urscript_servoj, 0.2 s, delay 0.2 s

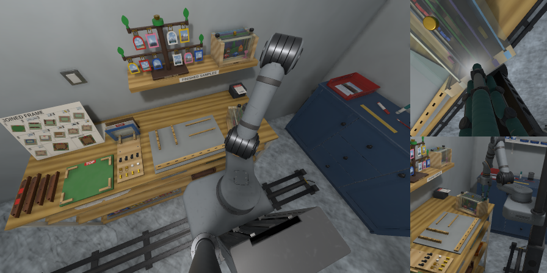R joints 26 21 26 135 -5 21 -42, 381 -265 158, 0 0 -100, -19 -98 0, 24. Torso joints 864. Camera 5 145 864, 51 -18 -84, -34 -94 0
servoj([0.4580, 0.3680, 0.4576, 2.3622, -0.0896, 0.3714, -0.7316])
rq_move(207)
set_torso([0.864])

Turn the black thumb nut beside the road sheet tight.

servoj([0.3104, 0.5942, 0.4762, 2.3171, -0.0841, 0.4074, 0.1516])
rq_move(255)
